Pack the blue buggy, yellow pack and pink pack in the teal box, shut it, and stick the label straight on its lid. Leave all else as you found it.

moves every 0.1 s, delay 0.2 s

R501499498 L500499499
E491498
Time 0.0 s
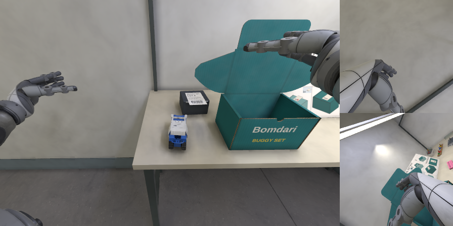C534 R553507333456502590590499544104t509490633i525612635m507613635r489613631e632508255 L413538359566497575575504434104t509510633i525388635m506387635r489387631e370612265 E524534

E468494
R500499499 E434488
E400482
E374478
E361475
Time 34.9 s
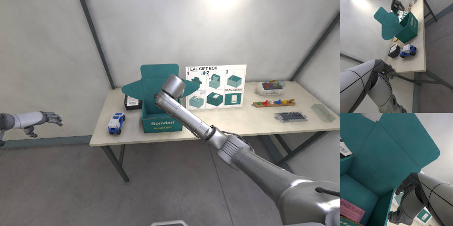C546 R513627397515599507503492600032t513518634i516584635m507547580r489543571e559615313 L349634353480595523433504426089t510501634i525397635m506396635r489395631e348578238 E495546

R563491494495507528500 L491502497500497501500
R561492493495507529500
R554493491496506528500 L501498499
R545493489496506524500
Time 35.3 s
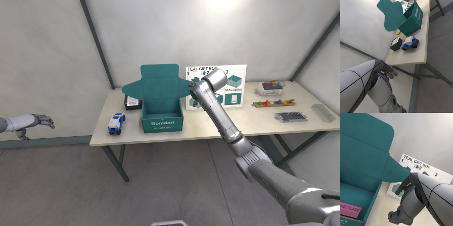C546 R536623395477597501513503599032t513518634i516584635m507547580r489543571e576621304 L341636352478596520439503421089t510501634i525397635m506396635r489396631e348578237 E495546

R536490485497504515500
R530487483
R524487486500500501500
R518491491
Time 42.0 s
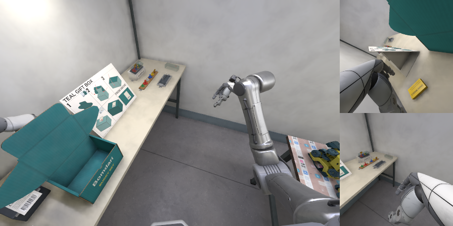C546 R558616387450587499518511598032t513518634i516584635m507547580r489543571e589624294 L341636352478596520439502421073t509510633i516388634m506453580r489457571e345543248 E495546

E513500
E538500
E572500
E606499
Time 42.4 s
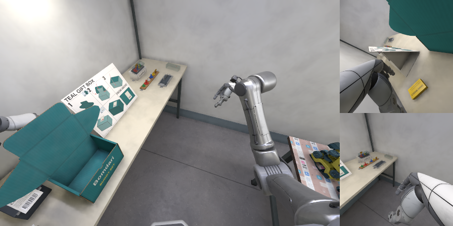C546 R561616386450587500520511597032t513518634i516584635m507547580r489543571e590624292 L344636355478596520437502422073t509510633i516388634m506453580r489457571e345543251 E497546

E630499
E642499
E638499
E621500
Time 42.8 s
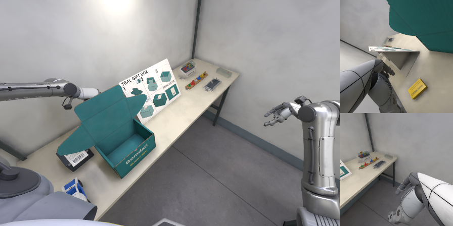C546 R619616347454587520558511581032t513518634i516584635m507547580r489543571e607624249 L408636408488596527411502455073t509510633i516388634m506453580r489457571e366543312 E521546

E590500
hold
hold
hold
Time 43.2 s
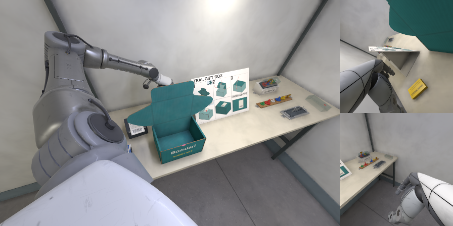C546 R659616277469587539589511544032t513518634i516584635m507547580r489543571e603625196 L501636430503596529400502502073t509510633i516388634m506453580r489457571e420543365 E549546

hold
hold
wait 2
L502502498t501494501i500502501
L505508498t501492501i500505501
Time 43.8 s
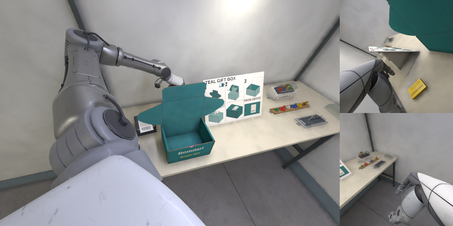C546 R661616268471587541591511540032t513518634i516584635m507547580r489543571e601625191 L512636429504596529400502507073t509510633i516388634m506453580r489457571e427543369 E552546

L510517497
L515524497500499500500i500505500
L517528497t500497501i500504501
L516528497t500490501i500511502m500500498r500500498
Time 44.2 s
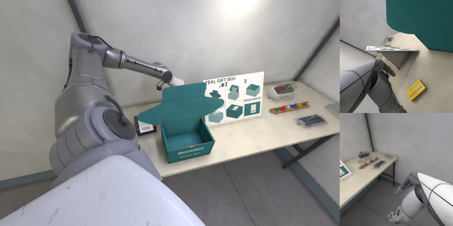C546 R661616268471587541591511540032t513518634i516584635m507547580r489543571e601624191 L515641429504596529400502507063t510502634i516393635m506453580r489457571e429546370 E552546

L512520497t500500499i500501500m501500500r500500501
L508512497t500503499m500500501r500500501
L503504498
L501501498
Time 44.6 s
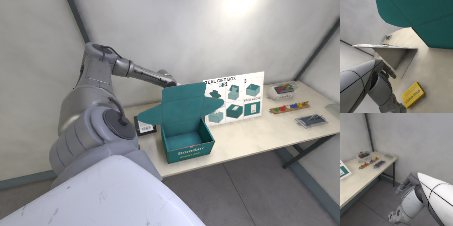C546 R661616268471587541591511540032t513518634i516584635m507547580r489543571e600624190 L520652428504596529400502506056t511498634i516399636m507453579r489457571e434555372 E552546

hold
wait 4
L500497498
hold
L500498499
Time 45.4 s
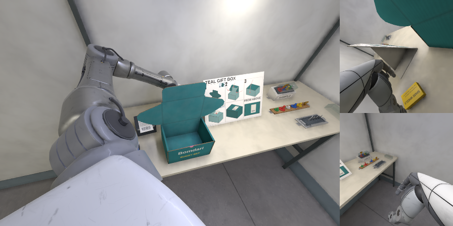C546 R661616268471587541591511540032t513518634i516584635m507547580r489543571e601625191 L521653428504596529400502506060t510501634i516396636m506453580r489457571e435557372 E552546

hold
hold
L500504499t501496500i500503500
L501510500t501493500i500507500
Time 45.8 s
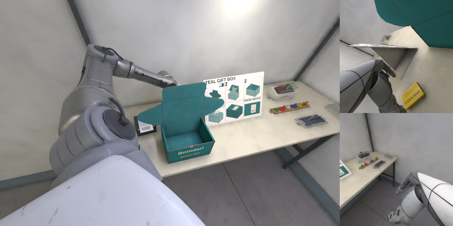C546 R661616268471587541591511540032t513518634i516584635m507547580r489543571e601625191 L521652428504596529400502506060t510501634i516396636m506453580r489457571e435556372 E552546

L501518501t501495500i500509500
L501524503t501495500i500504500
L500527503t501495500i500504500
L500526503t500490500i500508500m500500499r500500499e514521501
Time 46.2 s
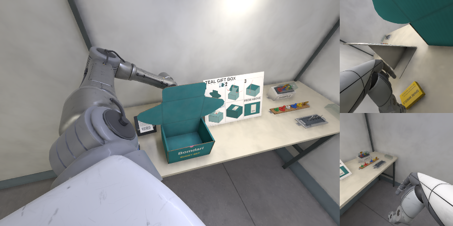C546 R661616268471587541591511540032t513518634i516584635m507547580r489543571e601625191 L521657429504596529400502506051t511496634i516403636m506453580r489457571e436560372 E552546

L500522502t500499500i500501500m501500500r501500500
L500518501t500501500i500499500
L499513501
L500510500
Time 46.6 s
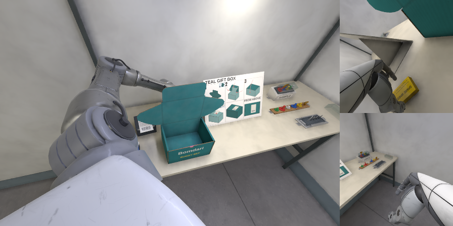C546 R661616268471587541591511540032t513518634i516584635m507547580r489543571e601625191 L522668431504596529400502506040t512488634i516410636m507453580r489457571e441568372 E552546

Lm499500500r499500500
hold
hold
hold
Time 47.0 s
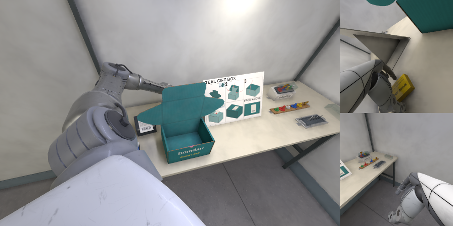C546 R661616268471587541591511540032t513518634i516584635m507547580r489543571e601625191 L522673431504596529400502506044t512491634i516408636m507453580r490457571e442572372 E552546

Li500501500
Lt501496500i500504500
hold
Li500504500
Lt501497500i500505500
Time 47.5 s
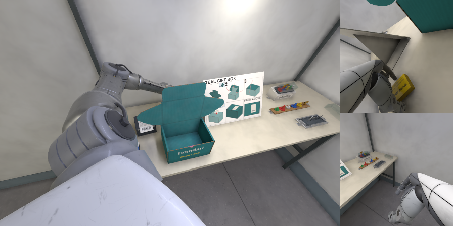C546 R661616268471587541591511540032t513518634i516584635m507547580r489543571e601625191 L522672431504596529400502506041t512489634i516410636m506453580r489457571e442572372 E552546

hold
Li500505500
Lt500498500i500505500
Li500505500
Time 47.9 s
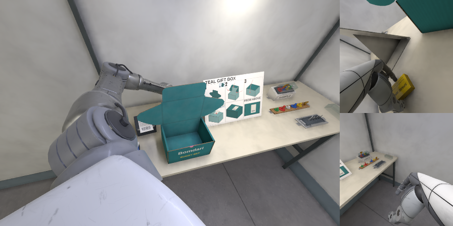C546 R661616268471587541591511540032t513518634i516584635m507547580r489543571e601625191 L522672431504596529400502506035t513485634i516415636m506453580r489457571e442572372 E552546

Lt501497501i500506500
Lt501497501i500506500
Lt501496500i500506500
Lt500499499i500502499
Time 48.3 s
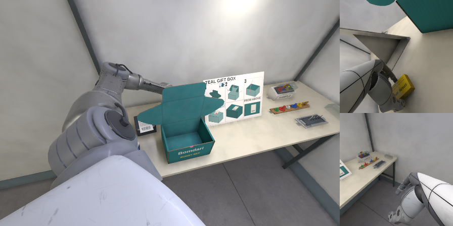C546 R661616268471587541591511540032t513518634i516584635m507547580r489543571e601625191 L522672431504596529400502506029t513483634i517422636m506453580r489457571e442572372 E552546

Lt501491498i501510497m500500498r500500499
Lt501481497i502518495m500500496r500500497
Lt502476495i503522494
Lt501476495m500500497r500500497
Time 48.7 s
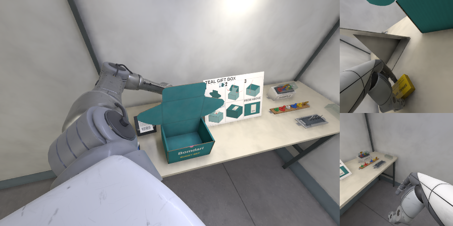C546 R661616268471587541591511540032t513518634i516584635m507547580r489543571e601625191 L521672431504596529400502506027t513482634i517425635m506453579r489457571e442572372 E552546

Lt502476495i502522494m501500497r500500497
Lt502477496m501500497r500500497
Lt502477495m500500497r500499497
Lt502477495m500500497r500499497
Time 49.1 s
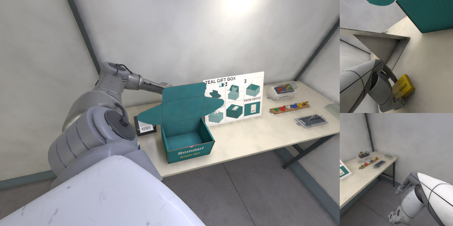C546 R661616268471587541591511540032t513518634i516584635m507547580r489543571e601625191 L521672431504596529400502506025t513481634i517425635m507453574r489457566e442572372 E552546

Lt501477495m500500497r500499497
Lt501477495m500500497r500499497
Lt501477495m500499498
Lt501477495m500499498r500499498
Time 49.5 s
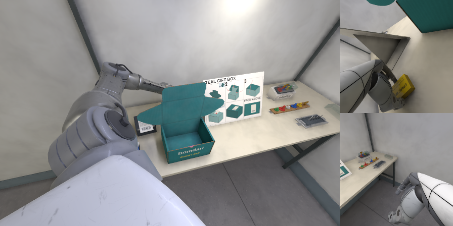C546 R661616268471587541591511540032t513518634i516584635m507547580r489543571e601625191 L522672431504596529400502506025t513481634i516425635m507453570r489455562e442572372 E552546

Lt501477495m500499499r500498499
Lt501477495m500499499
Lt501477495
Lt501477495
Lt501477495
L499492498t501477495
L498483498t501477495
L496470498t501477495
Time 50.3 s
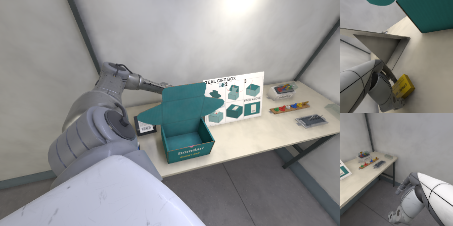C546 R661616268471587541591511540032t513518634i516584635m507547580r489543571e601625191 L521672431504596529400502506026t513481634i516425635m507451568r489453560e442572372 E552546

L493460497t500477495
L489450495t500477495
L485446494t500477495e481459498
L484445494t500477495
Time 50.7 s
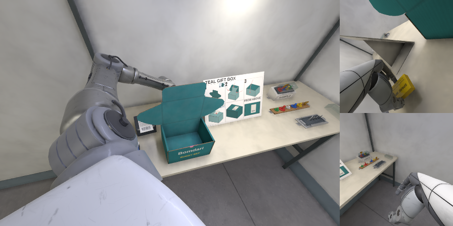C546 R661616268471587541591511540032t513518634i516584635m507547580r489543571e600625191 L519660431504595529400502506026t513481634i516425635m507451568r489453560e438564372 E552546

L485450495t500477495
L488462495t500477495
L493475497t500477495
L497488498t500477495
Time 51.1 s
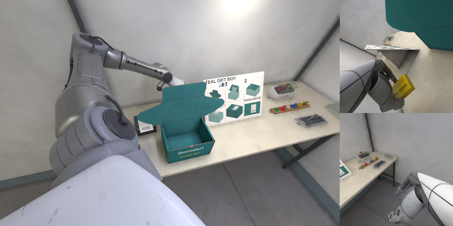C546 R661616268471587541591511540032t513518634i516584635m507547580r489543571e601624191 L513639430504595530400502506026t513481634i516425635m507451568r489453560e429547370 E552546

L499495499500501500500t500477495
Lt500477495
Lt500477495
Lt500477495
